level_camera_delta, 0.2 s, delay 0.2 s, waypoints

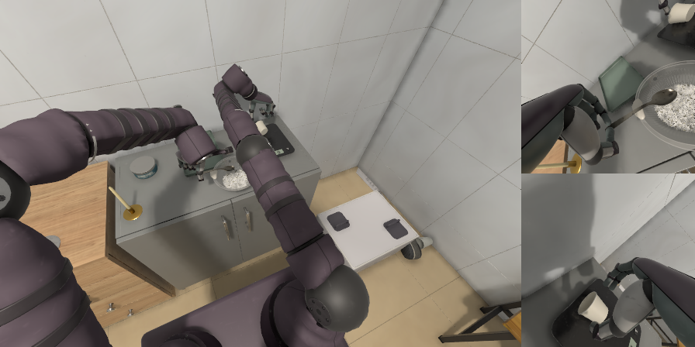R -1 601 814, 4 100 -5, 78 0 62, 68, tips 15 0 140, 24 84 141, 6 84 141, -9 32 70, -22 32 62. L -215 584 472, -11 99 -6, 45 0 -89, 0, tips 16 -31 121, 17 -50 123, 7 -36 69, -9 -35 60, -22 -34 54. Camera 692, 0 77 63, 100 0 0

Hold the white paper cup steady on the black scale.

R501540500501500500491t500505500i500495500m500495500r500500500l500500499 L501500501500500500501t500498499i501503498m500500500r500500500l500500500
